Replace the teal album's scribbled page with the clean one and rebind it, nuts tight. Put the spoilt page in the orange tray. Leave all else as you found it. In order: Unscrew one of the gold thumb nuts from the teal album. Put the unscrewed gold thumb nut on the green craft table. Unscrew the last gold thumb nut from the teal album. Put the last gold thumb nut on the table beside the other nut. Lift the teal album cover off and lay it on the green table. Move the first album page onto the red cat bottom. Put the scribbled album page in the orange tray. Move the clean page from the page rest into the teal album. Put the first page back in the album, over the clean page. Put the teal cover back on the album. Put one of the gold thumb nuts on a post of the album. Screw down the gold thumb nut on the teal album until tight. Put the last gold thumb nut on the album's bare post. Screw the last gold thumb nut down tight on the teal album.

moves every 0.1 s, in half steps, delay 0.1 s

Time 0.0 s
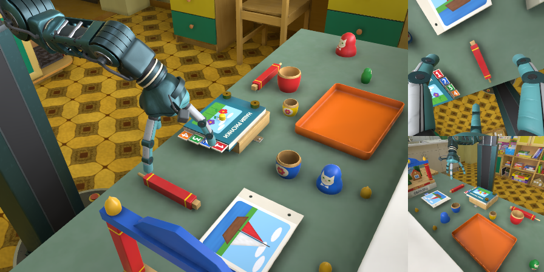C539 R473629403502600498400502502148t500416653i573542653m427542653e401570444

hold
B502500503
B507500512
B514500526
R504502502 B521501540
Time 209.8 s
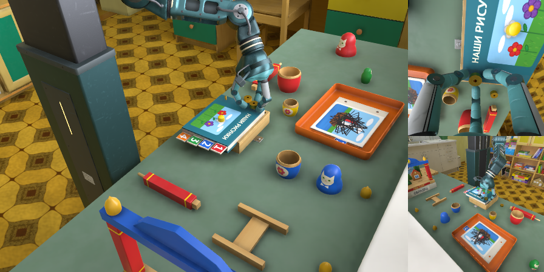C539 R523651469499600500441499581033t500475652i522512652m478513652e451572488

R501500498499430497500t500505500i495497500m504497500
R501500498499456497500t500501500m504498500
R498500499500492500500t500502499i498499499m502499499
R497502501501536503500t500508496i490494494m509495495
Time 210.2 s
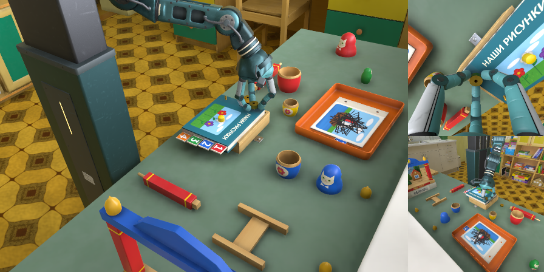C539 R524651468500600500409500541024t500479653i517510653m483510653e446573488

R499502502499566502500t500516492i483490489m516491490
R500500500498584499500t500514494i486492492m514492493
R500498500498598499500t500512495i488493494m512493494
R500498500500610500500t500512494i487492493m513492493
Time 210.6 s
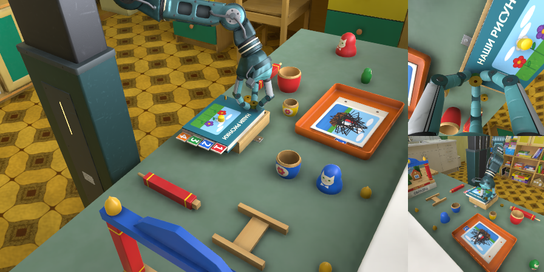C539 R523651468500600500438500579020t500481652i516509651m484509651e451572489

R502498501500616500500t500514493i485491491m515491491
R502498501500618500500t500516492i483489490m517490490
R502498501499618502500t500516492i482489489m518489489
R502498501499618502500i482489489m517489490
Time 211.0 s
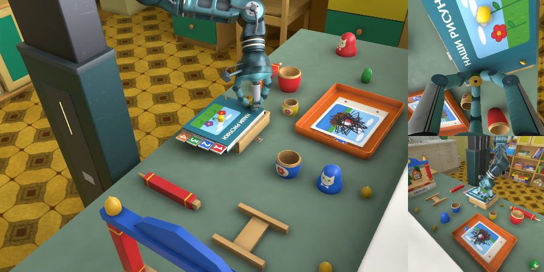C539 R523651468500600500505500600020t500481652i516509651m484509651e462570489

R502498501500618500500i482489489m517489490
R502498501500618500500
R500498500502618501500
R500496500502602501500t500510495i489493494m511493494
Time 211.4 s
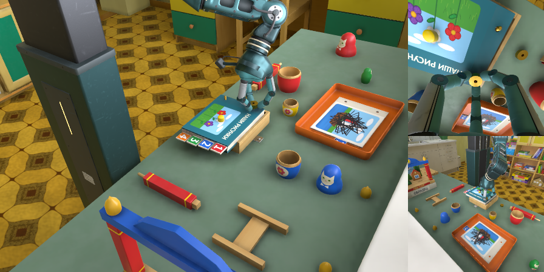C539 R523651468501600499577500563020t500481652i516509651m485509651e478565486

R500498500502562501500t500502499i498499499m502499499
R500498500500526500500t500499500i501500500m499500500
Rt500499500i501501500m499501500
Rt500498500i501501500m499501500
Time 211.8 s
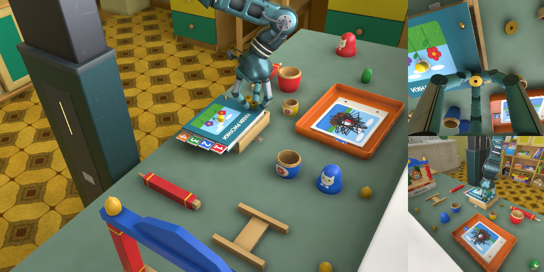C539 R524651468500600500598500519023t500480652i517510652m483510651e484561482

Rt500498500i502501500m498501500
Rt500497500i503502500m497502500
hold
Rt500498500i503501500
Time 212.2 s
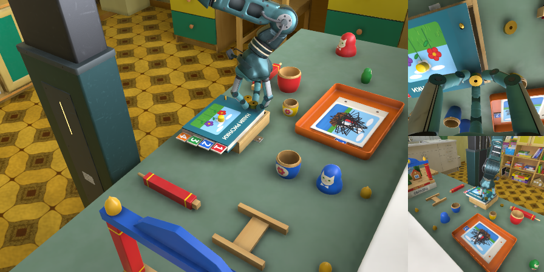C539 R523651468500600500598500518029t500477652i519511652m480511652e484561482

R500500500500472500500t500498500m498501500
R500500500500426500500i502501500
R499500502500394500500m498501501
R497500501500384500500t500499500i501501501
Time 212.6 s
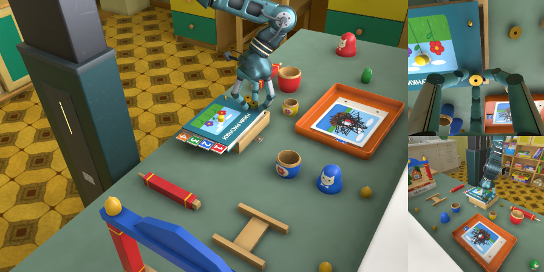C539 R524651468500600500587500550034t500474652i522513652m478512652e479564485

R497500501500382500500
R497500501500382500500
R498502499500384500500
R500502500500384500500
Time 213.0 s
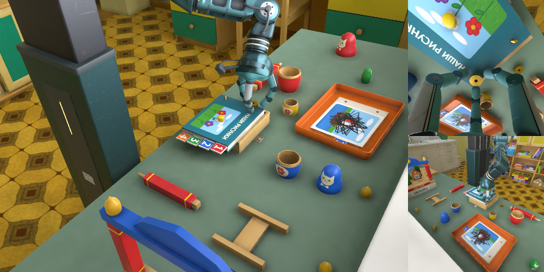C539 R524651468499600500521500598036t500474652i523513653m477513653e464570488

R500500500501384498500
R498500499501384498500i499499500m501500500
R497500501501392498500t500504500i495497500m504497500
R498500499501406498500
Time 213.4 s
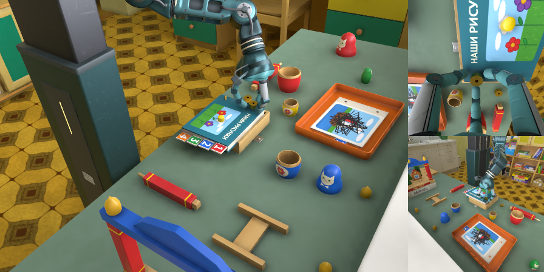C539 R523651468499600500442499582035t500474652i522513653m477513653e450572488

R500500500501416498500t500504500i495497500m505497500
R501500498499438497500t500504500i495497500m505497500
R501500498499468497500t500504500i497498500
R500500500500510500500t500502500i498499499m501499499
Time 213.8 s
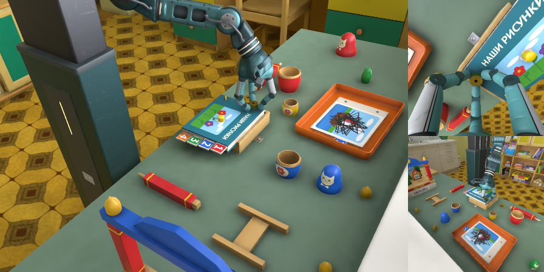C539 R523651468500600500411500545025t500478652i518510653m482510653e446573488

R500502500501550503500t500504498i491495496m508495496
R500502500500574500500t500511495i483490491m516491491
R500500500498592499500t500516492i478487487m522488487
R500500500500604500500
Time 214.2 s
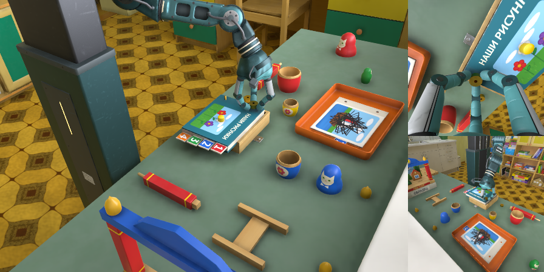C539 R523651468499600500425499566021t500481652i515509653m484509652e448573488

R503498499500612500500i480489487
R502498501499616502500m520488488
R502498501499618502500
R502498501499618502500
